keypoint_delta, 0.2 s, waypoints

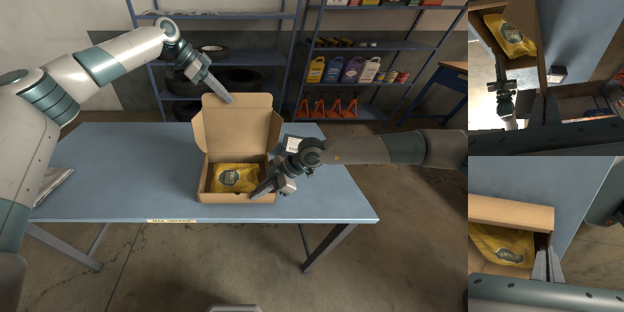R 72 532 367, -57 82 0, 1 0 -100, 4. L -18 261 590, 69 72 -1, 0 1 100, 3. Base. Head 0 42. Camera 579, 0 67 74, 100 0 0

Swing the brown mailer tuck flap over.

R500500501500500503500500494 L500501486499495525499501516 B500500500
